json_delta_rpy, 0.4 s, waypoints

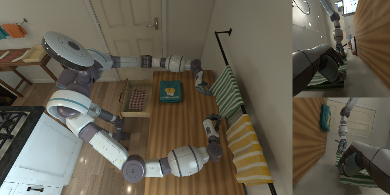R 959 -114 983, 71 62 -34, -56 78 27, 0, tips 21 51 151, 30 66 153, 6 64 152. L 948 124 982, 72 -62 -32, 56 79 -26, 30, tips 22 -33 153, 30 -83 154, 6 -83 154. Base. Camera 624 -572 1886, -15 57 -81, 99 9 -12

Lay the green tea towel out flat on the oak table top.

{"right": {"position": {"x": 0.0, "y": -0.1, "z": 0.0}, "rotation": {"roll": -0.1, "pitch": 0.0, "yaw": 0.3}, "thumb": {"thumb_x": 2.0, "thumb_y": 10.3, "thumb_z": -4.1}, "index": {"index_x": -0.7, "index_y": -7.5, "index_z": -3.0}, "middle": {"middle_x": 0.2, "middle_y": -1.6, "middle_z": -0.6}}, "left": {"position": {"x": 1.2, "y": -1.6, "z": 2.0}, "rotation": {"roll": 0.4, "pitch": -0.3, "yaw": 0.2}, "thumb": {"thumb_x": -0.1, "thumb_y": -0.2, "thumb_z": 0.0}, "index": {"index_x": 0.0, "index_y": -0.7, "index_z": 0.0}, "middle": {"middle_x": 0.0, "middle_y": -0.5, "middle_z": 0.1}}, "base": {"forward": 0.5, "left": -0.4, "turn_left": 0.0}}
